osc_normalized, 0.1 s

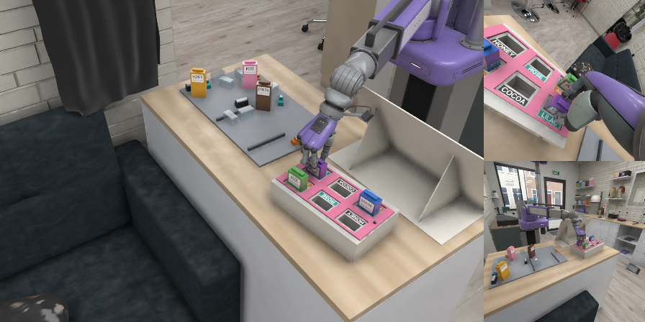R 701 253 987, -10 -2 -100, 99 11 -10, 21, tips 15 28 122, 24 64 123, 6 64 123, -8 28 64, -17 31 56. Base. Camera 1453 959 1869, -44 -61 -65, -82 58 1

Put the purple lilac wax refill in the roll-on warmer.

[0.000, 0.000, 0.000, 0.000, 0.000, 0.000, 0.52, 0.000, 0.000, 0.000, 0.000, 0.000, 0.000, 0.000, 0.000, 0.000, -0.006, 0.000, -0.006, 0.000, 0.000, 0.000, 0.000, 0.000, 0.000]
